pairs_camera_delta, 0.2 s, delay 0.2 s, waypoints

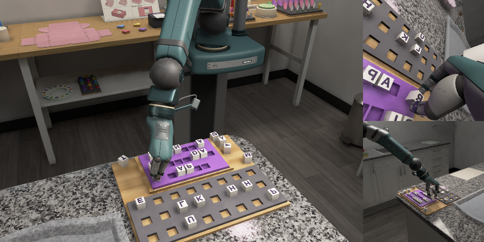R -61 124 756, -23 77 60, 5 62 -78, 7, tips 15 29 125, 16 60 126, 6 43 73. Base. Camera 561, 0 -84 -54

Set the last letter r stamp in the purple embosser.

position x=+0 y=-12 z=-7 grip=-7 thumb thumb_x=+0 thumb_y=+5 thumb_z=-1 index index_x=+0 index_y=-4 index_z=-1 middle middle_x=+0 middle_y=+0 middle_z=-3 | base forward=+0 left=+0 turn_left=+0.0
